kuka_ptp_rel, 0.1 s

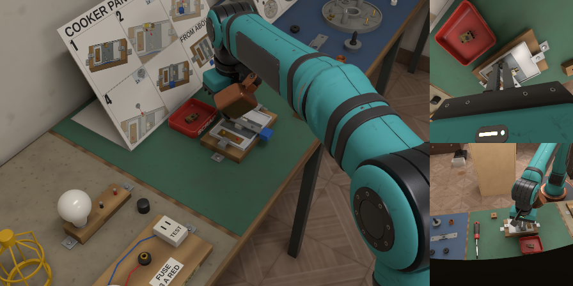R joints 57 19 86 0 74 167, 491 -656 55, 0 0 -100, -69 -72 -1, 8. Camera 335 143 788, 16 -68 -72, -97 -23 0

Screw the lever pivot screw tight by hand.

PTP_REL {A1 0.00, A2 0.02, A3 -0.02, A4 0.00, A5 0.04, A6 -5.76}
GRIP(22.6)
